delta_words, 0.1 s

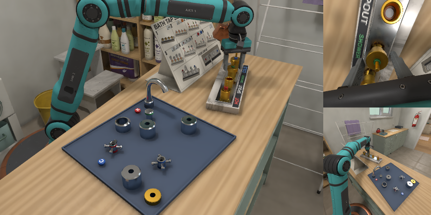R 296 570 1105, 0 100 0, -99 0 -15, 57. Base. Camera 652, -1 58 82, 100 1 0

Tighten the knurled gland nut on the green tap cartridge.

R right 1 ccw 37 B500500500
